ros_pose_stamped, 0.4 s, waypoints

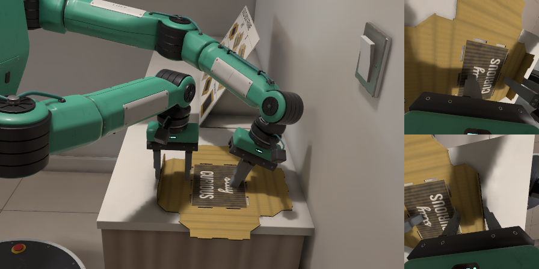R 558 90 829, 0 -1 -100, -94 -35 1, 55. L 694 136 815, -38 -15 -91, -86 -32 41, 0. Base. Camera 906 -693 1389, -30 83 -47, 93 35 3
right_pose: {position: {x: 0.5580, y: 0.0904, z: 0.8292}, orientation: {x: 0.820, y: -0.572, z: 0.002, w: 0.005}}
right_gripper: {position: 0.0553}
left_pose: {position: {x: 0.6940, y: 0.1363, z: 0.8147}, orientation: {x: 0.805, y: -0.557, z: -0.117, w: 0.172}}
left_gripper: {position: 0.0000}
base: {forward: 0.0000, left: 0.0000, turn_left: 0.000}

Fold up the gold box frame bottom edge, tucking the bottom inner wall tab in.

right_pose: {position: {x: 0.5400, y: 0.0841, z: 0.8353}, orientation: {x: 0.820, y: -0.572, z: 0.012, w: -0.011}}
right_gripper: {position: 0.0549}
left_pose: {position: {x: 0.6886, y: 0.1352, z: 0.7958}, orientation: {x: 0.804, y: -0.556, z: -0.122, w: 0.174}}
